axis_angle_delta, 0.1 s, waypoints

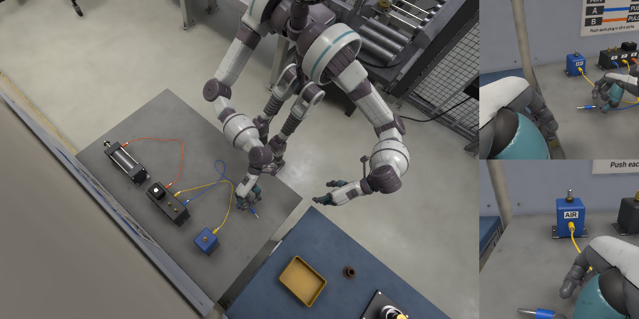R 582 416 876, 6 53 -85, 100 -10 1, 12, tips 24 36 133, 26 81 135, 9 54 93. L 332 575 1035, 8 -50 -87, -99 -15 0, 50, tips 21 -10 153, 22 -106 154, 8 -55 93. Base. Camera 882 644 2110, -29 -33 -90, -81 59 5

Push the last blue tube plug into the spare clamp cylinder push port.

right position: 0.2 2.1 -3.1; rotation: 0.81 0.53 0.25 0.1; gripper: 1.1; thumb: 0.0 0.0 -0.1; index: -0.1 0.0 0.0; middle: 0.0 0.0 0.0
left position: 0.0 0.0 -0.1; rotation: -0.22 -0.04 0.97 0.3; gripper: 4.9; thumb: 0.0 0.0 0.0; index: -0.1 0.0 0.0; middle: 0.0 0.0 0.0
base: 0.0 0.0 0.0
